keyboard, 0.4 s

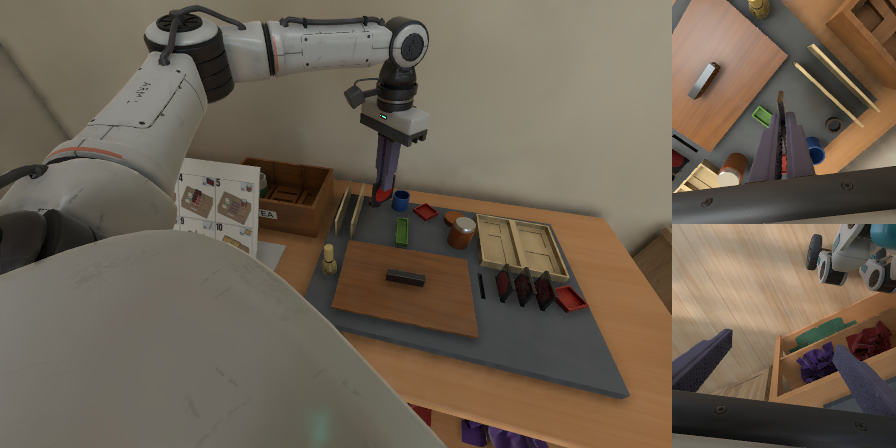R 366 229 -229, 0 100 0, -66 0 76, 128. L 106 345 489, 1 100 -1, -58 1 81, 6. Base. Head 49 44. Camera 531, 0 69 72, 100 0 0

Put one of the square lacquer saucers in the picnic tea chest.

L> a76 w55 e15 x6
